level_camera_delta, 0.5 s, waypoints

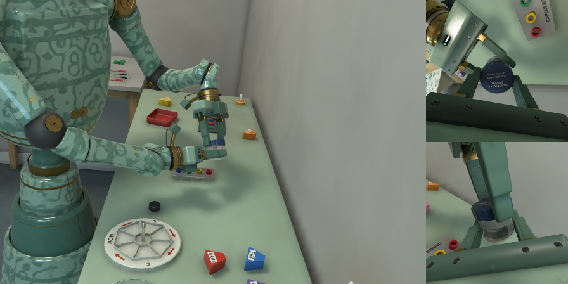R 75 568 1092, 91 3 41, 35 -57 -74, 51. L 61 538 1108, 20 82 -54, 67 28 68, 59. Base. Camera 688, 5 44 90, 99 -11 0

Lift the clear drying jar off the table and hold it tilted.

R500500501500500499490 L501499499475398566490 B500500500
